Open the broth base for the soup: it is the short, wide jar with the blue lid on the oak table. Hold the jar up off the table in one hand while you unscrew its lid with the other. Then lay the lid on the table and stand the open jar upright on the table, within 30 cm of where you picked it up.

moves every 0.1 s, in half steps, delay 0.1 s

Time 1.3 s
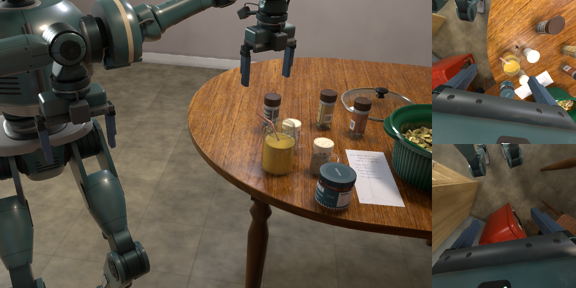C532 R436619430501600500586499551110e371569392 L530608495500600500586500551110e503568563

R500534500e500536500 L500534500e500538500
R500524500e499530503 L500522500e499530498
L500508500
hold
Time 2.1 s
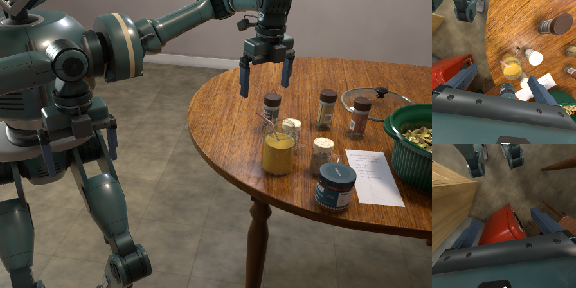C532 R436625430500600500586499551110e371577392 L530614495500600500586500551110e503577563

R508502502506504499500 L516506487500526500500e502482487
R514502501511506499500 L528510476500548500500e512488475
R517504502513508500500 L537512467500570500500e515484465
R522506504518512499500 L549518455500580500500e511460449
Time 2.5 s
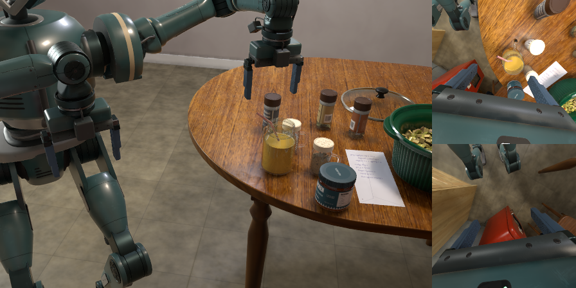C532 R438625430501600506588496548110e371578392 L535615491500600500597500526110e504574560

R526504506521514500500 L557520446499580498500e513456436
R530504504522514499500 L563522441499580498500e518468424
R532506505524514498500 L565524440498580501500
R532506505524516498500 L565524440498582501500
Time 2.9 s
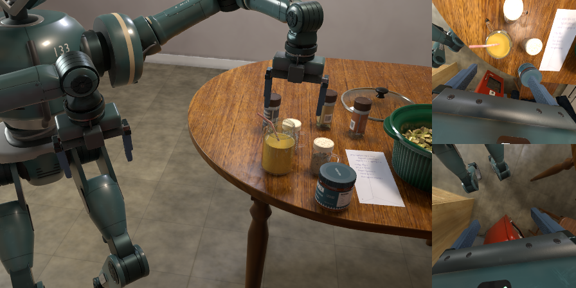C532 R444626431502598520591490539110e373583392 L546619482500600500596500473110e508566546

R532504505525516500500 L565522440499582498500
R531504506525514500500 L563524441498580496500
R532504505524514498500 L561528444497580499500
R531502506521514498500 L556532452497580499500
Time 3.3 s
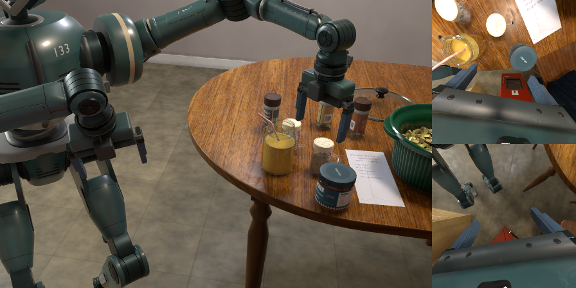C532 R451627433506592540596483524110e376589392 L562625467500600501557501418110e512566526

R525502505518514499500 L548538458499580498500
R520502503516510500500 L532538471499580498500
R517502502513508500500 L518536483499576498500
R513502502509506500500 L510528493499558498500
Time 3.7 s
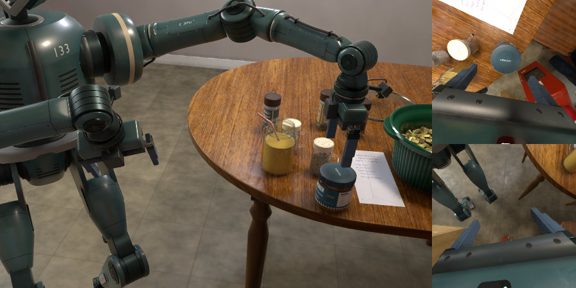C532 R457628433510585551597480513110e378593392 L571634460499600501499501400110e514574509

R507502501 L504516498499536498500
R503500501502502499500 L502508499499516498500
hold
R500500500500500500500 L500500500500500500500
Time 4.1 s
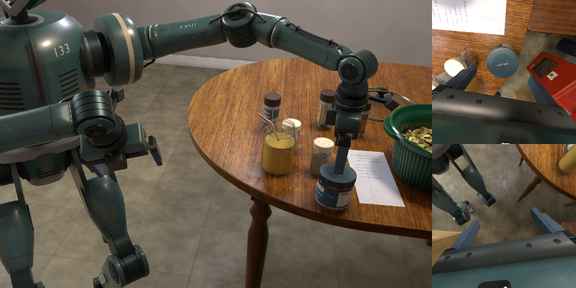C532 R458628434512583554597480510110e379595393 L572637459500600500476500403110e515576508

hold
L501500502
L501508502
L504520503
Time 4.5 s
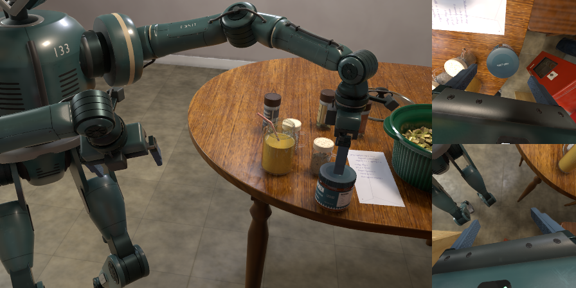C532 R458628434512583554597480510110e379595393 L572637459500600500476500403110e515576508

L506534503
L509542504
L506540503
L503534501e501506493
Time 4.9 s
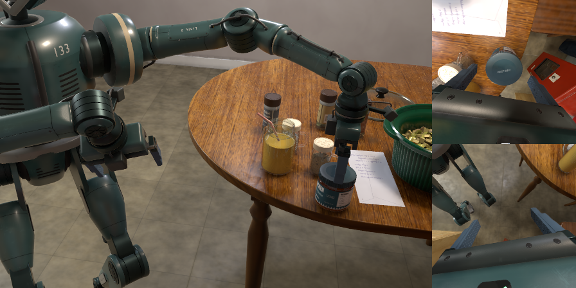C532 R458628434512583554597480510110e379595393 L573645460500600500476500403110e516579508

L500526500e498498492
L500518500e500498491
L500510500
hold
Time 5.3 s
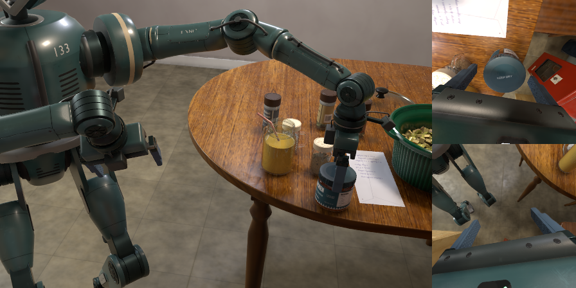C532 R458628434512583554597480510110e379595393 L573650460500600500476500403110e516580506

hold
L500500500500500500460
L500500500500500500460
L500500500500500500460
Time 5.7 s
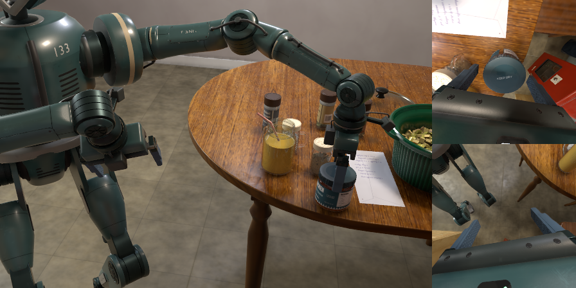C532 R458628434512583554597480510110e379595393 L573650460500600500476500403105e516580506

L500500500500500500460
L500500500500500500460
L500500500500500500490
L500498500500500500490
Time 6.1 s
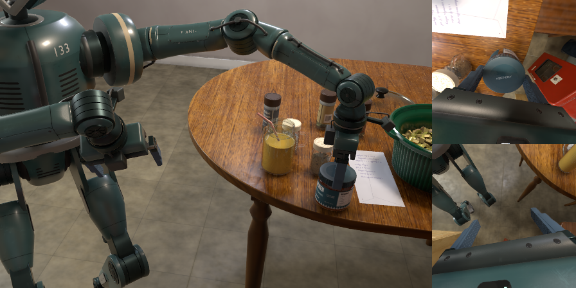C532 R458628434512583554597480510110e379595393 L573650460500600500476500403082e516580506

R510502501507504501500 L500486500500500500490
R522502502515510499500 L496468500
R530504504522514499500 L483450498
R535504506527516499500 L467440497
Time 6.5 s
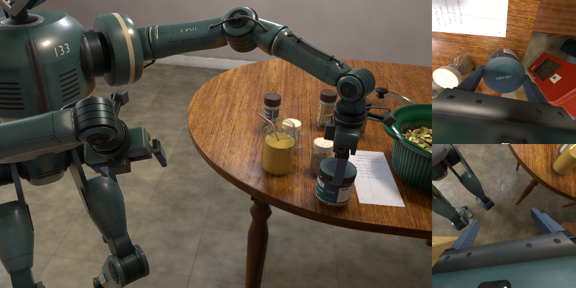C532 R462628434515579559598479504110e379597393 L572646460500600500476500403083e515579507

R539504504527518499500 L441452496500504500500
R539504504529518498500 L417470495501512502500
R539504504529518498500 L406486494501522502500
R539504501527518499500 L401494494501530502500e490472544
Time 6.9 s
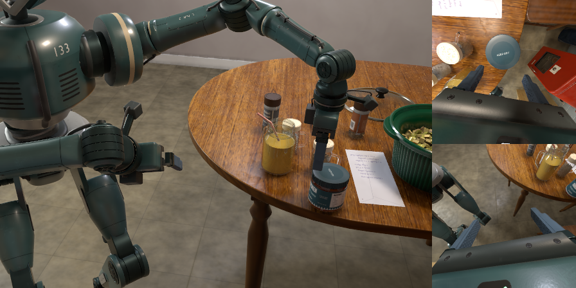C532 R470629435524564573597480486110e382604395 L558637459500600500470500405084e514569516

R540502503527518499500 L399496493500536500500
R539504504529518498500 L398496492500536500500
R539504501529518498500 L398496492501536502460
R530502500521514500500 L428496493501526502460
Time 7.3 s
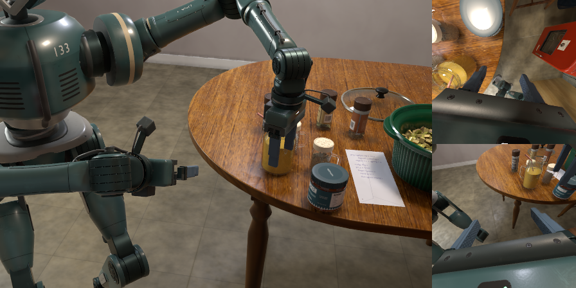C532 R479630436534548581594485469110e385611398 L535635456501600500446500416072e511564525

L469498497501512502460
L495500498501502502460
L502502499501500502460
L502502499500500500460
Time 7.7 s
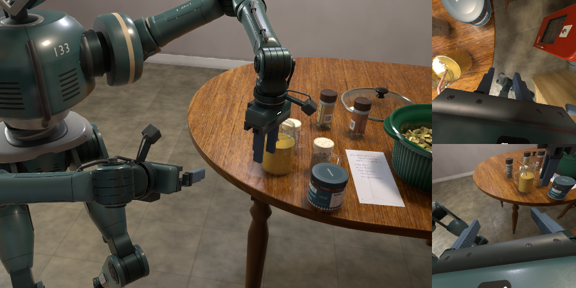C532 R481630436538543582593487464110e386614399 L529635456500600500439500421036e511563527

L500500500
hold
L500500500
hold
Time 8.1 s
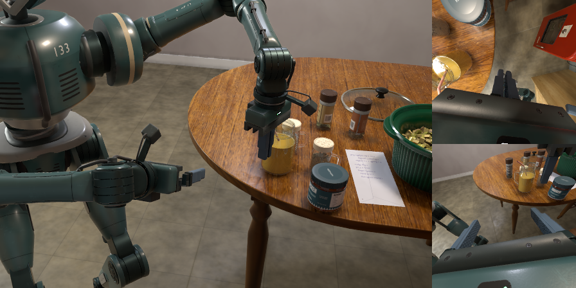C532 R481630436538543582592487464110e386614399 L529635456500600500438500421000e511563526

L502500499500500500540
L512500501500496500540
L523500501500492500540
L540500503500486500540
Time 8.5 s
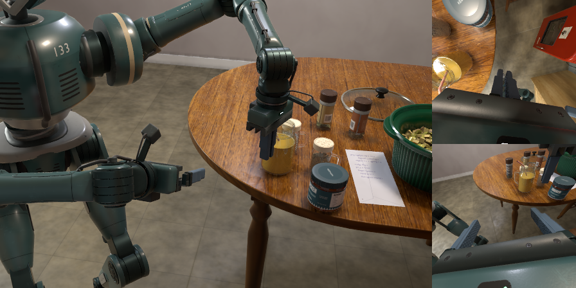C532 R481630436538543582593487464110e386614399 L531635456500600500440500420011e511563526

L557500505500480500540
L574502506500478500540
L584500504500476500540
L588500503500476500540
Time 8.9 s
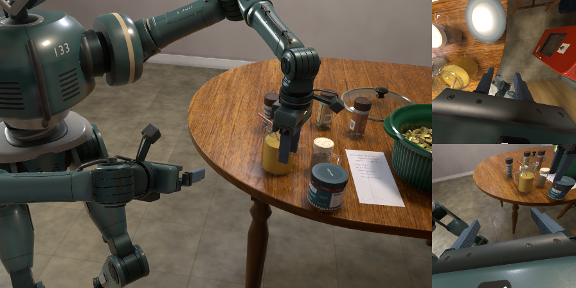C532 R481630436538543582592487464110e386614399 L544635457500600500453500412047e512565524

L586500504500478500540
L577506504499478498540
L565512503499478498540
L542516502500484500500
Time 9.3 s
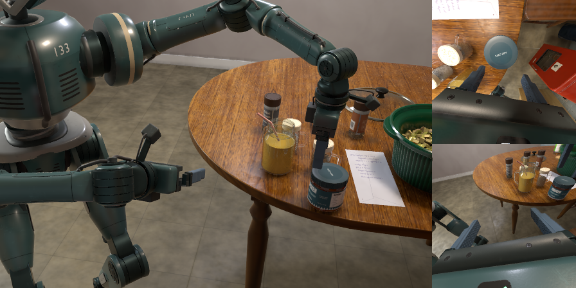C532 R481630436538543582592487464110e386614399 L562636458500600500469500405083e513569515

L521516500500490500500
L509510500499494498500
L503504501
hold
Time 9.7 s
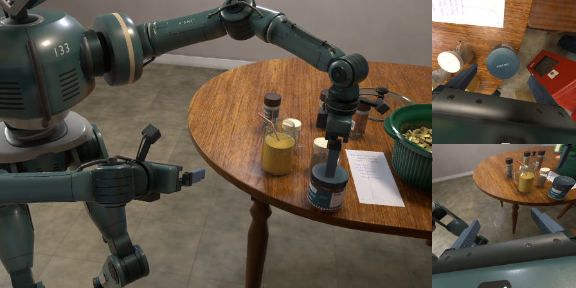C532 R481630436538543582593487464110e386614399 L567639458500600500476500403110e514573511

hold
L503508501
L505518502
L506528503
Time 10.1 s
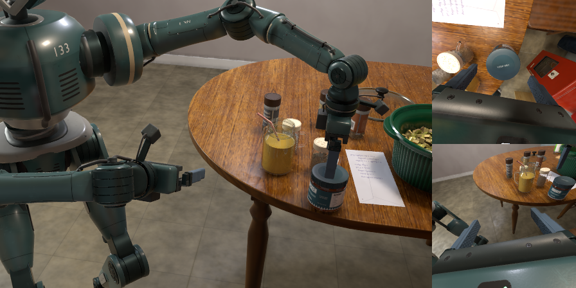C532 R481630436538543582593487464110e386614399 L567640459500600500476500403110e514573511

L506536503
L505536502
L503532501
L500522500
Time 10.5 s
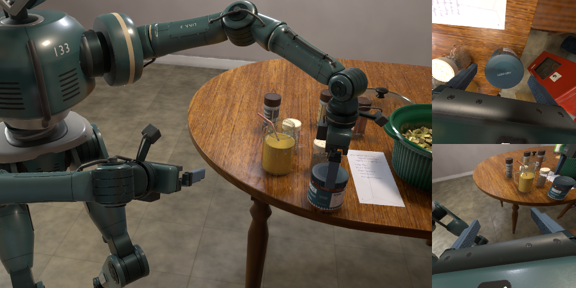C532 R481630436538543582593487464110e386614399 L568647459500600500476500403110e515576510

L500516500
L500508500
hold
hold
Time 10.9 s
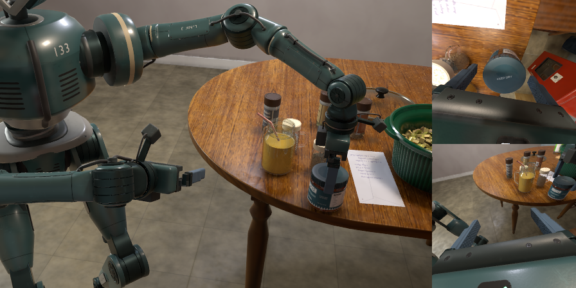C532 R481630436538543582593487464110e386614399 L568650459500600500476500403110e516578510

L500500500500500500460
L500500500500500500460
L500500500500500500460
L500500500500500500460
L500500500500500500460
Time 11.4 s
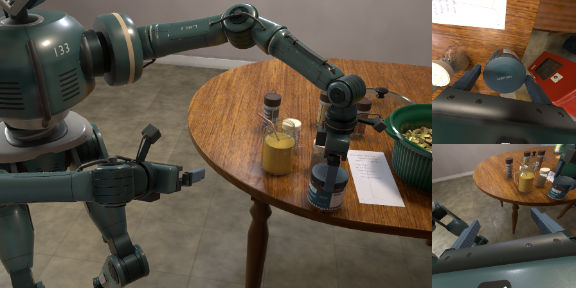C532 R481630436538543582593487464110e386614399 L568650459500600500476500403090e516578510

L500500500500500500490
L500498500500500500490
R503500501503502501500 L500486500500500500490
R504500500504502500500 L497472499
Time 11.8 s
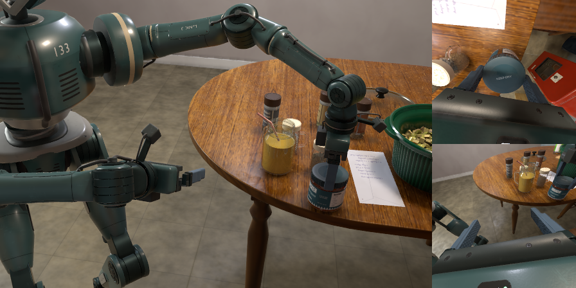C532 R481630436538543582593487464110e386614399 L568650459500600500476500403082e516578510

R509500500506504499500 L486454499
R512502501507506501500 L471442497
R512502501509506500500 L449450498500506500500e489458533
R514502501511506499500 L425468495500512500500
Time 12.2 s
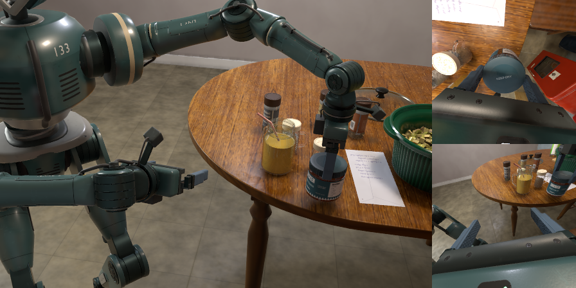C532 R483630436540539583591489461110e387615400 L565641459500600500476500403082e515573513

R516502500511508499500 L410482494501522502500
R516500500512508501500 L406490494501530502500
R516500500512508501500 L405494492500536500500
R518502499511508499500 L405494492500536500500
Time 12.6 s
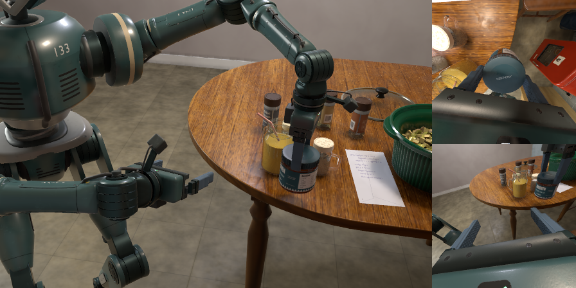C532 R486630436544533583589491456110e388618402 L549637458500600500464500407082e512566522

R517502498512508498500 L405494492501536502500
R515502499513506500500 L402494491501536502500
R513502500512506501500 L405494492501536502500
R514500501509506500500 L409494492500536500500
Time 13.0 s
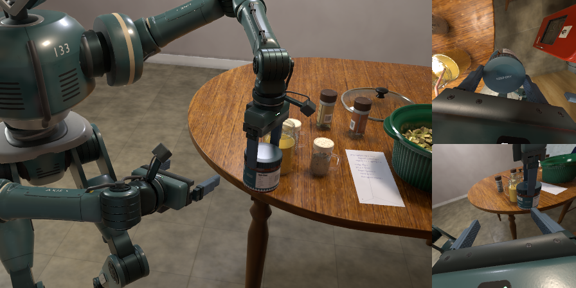C532 R490631436549525584587495450110e389621404 L528636455500600500440500420082e511563527

R512500501506506499500 L423496492500536500500
R509500500506506499500 L438496495501534502500
R506500499504504500500 L460498497501524502500
R504500500503502501500 L477498499500514500500
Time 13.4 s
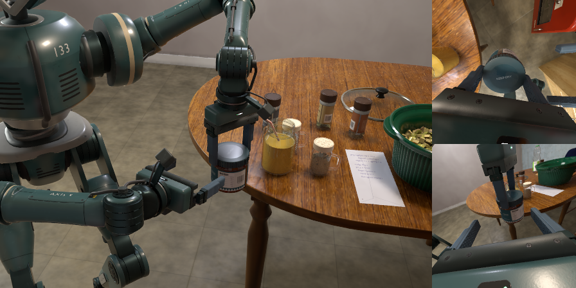C532 R493631436553519583584499446110e390623405 L508634453500600500418500442082e509561526

R503500501 L490498499500508500500
hold
L500500500
hold
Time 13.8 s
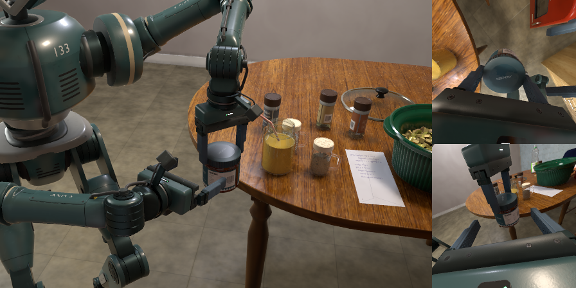C532 R493631436554518582584500445110e390623405 L505634453500600500414500448082e509560525

R500502500
R503512505
R509522513
R518534524
R524542537
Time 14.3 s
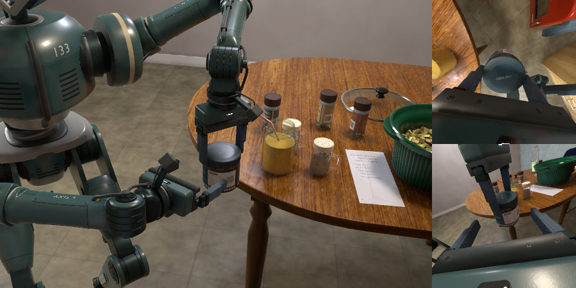C532 R494633437554518582584500445110e391624407 L505634453500600500414500448082e509560525

R531536545
R534524550
R535512552
R533506548
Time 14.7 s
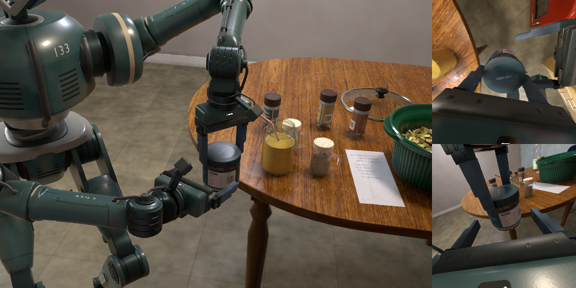C532 R500640445554518583584500446110e397627414 L505634453500600500414500448082e509560525

R523502535
R514502522
hold
R502500504
